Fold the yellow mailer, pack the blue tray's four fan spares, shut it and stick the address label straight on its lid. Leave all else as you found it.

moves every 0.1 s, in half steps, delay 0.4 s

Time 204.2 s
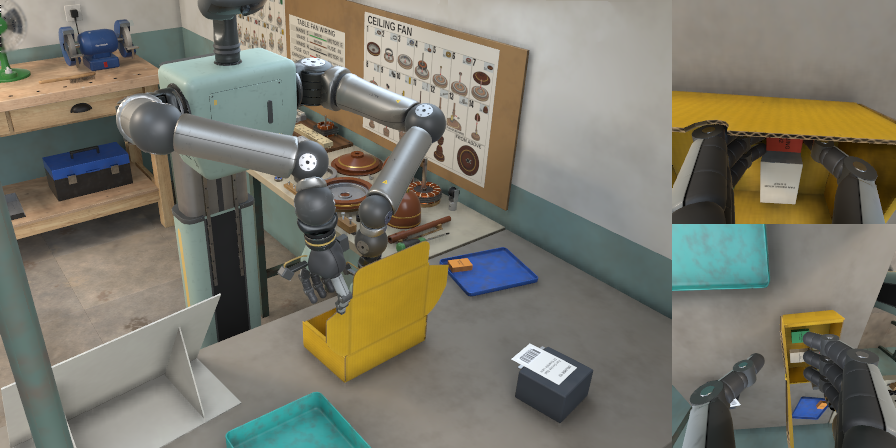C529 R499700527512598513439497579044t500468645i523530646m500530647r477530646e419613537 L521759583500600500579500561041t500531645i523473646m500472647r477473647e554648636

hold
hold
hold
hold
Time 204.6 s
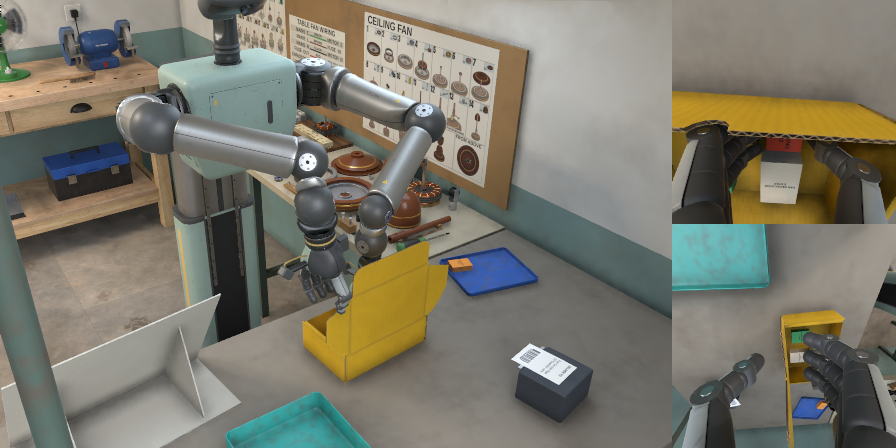C529 R499700527512598513439497579044t500468645i523530646m500530647r477530646e419613537 L521759583500600500579500561052t500536645i523467646m500467647r477466647e554648636

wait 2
L494442500t500501500i500498500m500498500r500498500
L491388490
L501378463r500499500
L516398449500498500500e481424476
L545440491502484500500e501442506
L572478548502468500500e537482557
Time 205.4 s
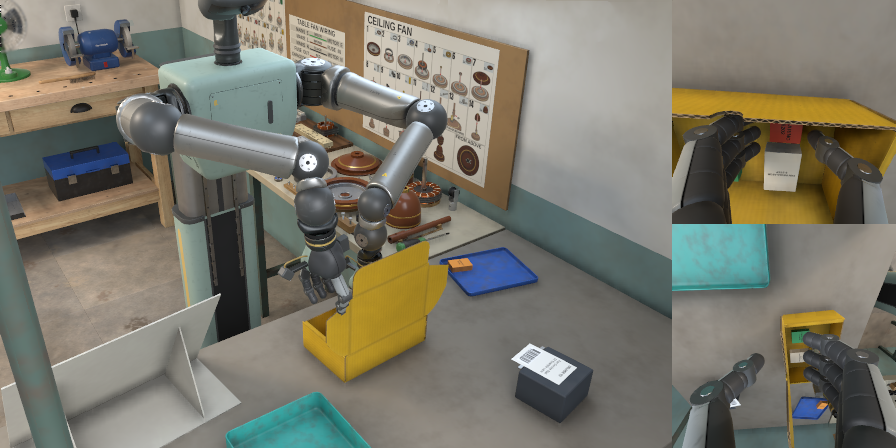C529 R499700526512598513439497579044t500468645i523530646m500530647r477530646e419613537 L520747581500600500579500561055t500537645i523465646m500464647r477464647e555641637

L588498587500460500500e557502593
L594504600498458500500e553504604
L592506602498456500500
L589506599500456500500
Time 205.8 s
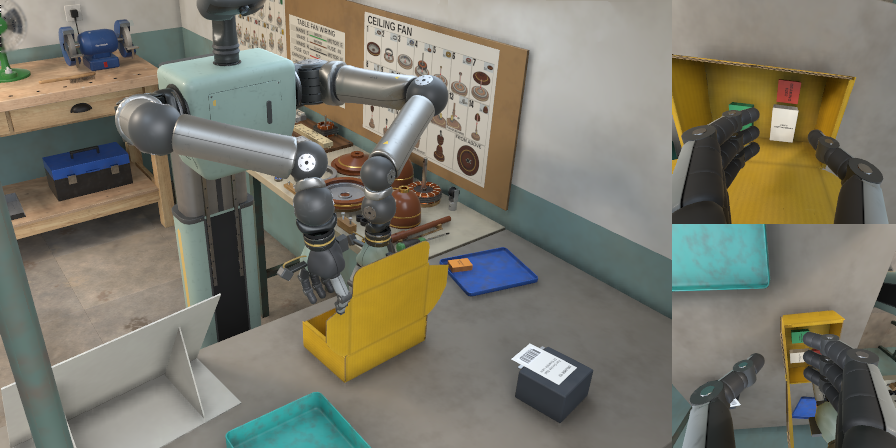C529 R499700526512598513439497579044t500468645i523530646m500530647r477530646e419613537 L529733580500600501571499570056t500537645i523464646m500464647r477464647e557630641

L587508598502456500500
L589508599502456500500e519504607
L589506597500458500500
L589506599500456500500
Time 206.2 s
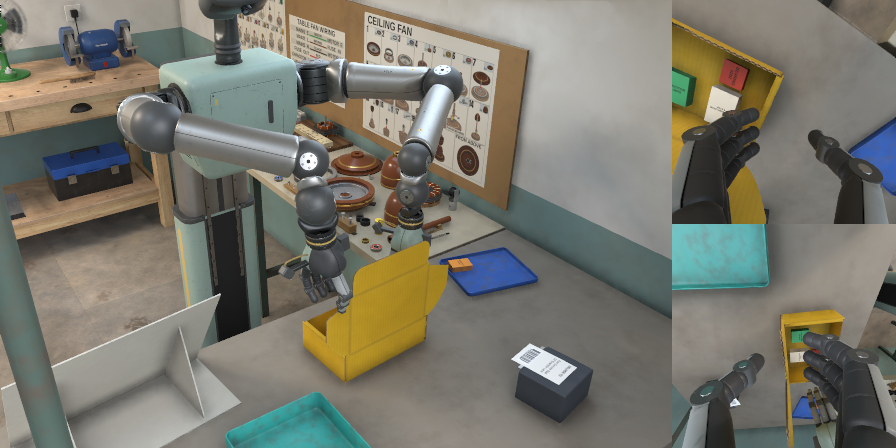C529 R499700527512598513439497579044t500468645i523530646m500530647r477530646e419613537 L550735602500600499545501589056t500537645i523464646m500464647r477464647e568632666

L587506598500456498500
L589506597500456498500
L591506599502456500500e490506575
L581506591502460500500e490502556
